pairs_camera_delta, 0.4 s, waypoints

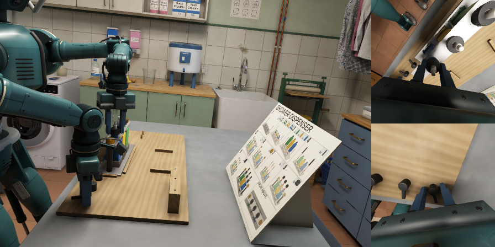R -255 187 746, -10 96 26, 43 28 -86, 35. L -227 20 943, -10 96 25, 86 -4 51, 32. Base. Camera 426, 10 -96 -26

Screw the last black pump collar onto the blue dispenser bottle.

R: position x=+0 y=+0 z=+0 | L: position x=+1 y=+0 z=+0 rotation rx=+0.0 ry=+0.2 rz=-0.1 grip=+10 | base forward=+0 left=+0 turn_left=+0.0
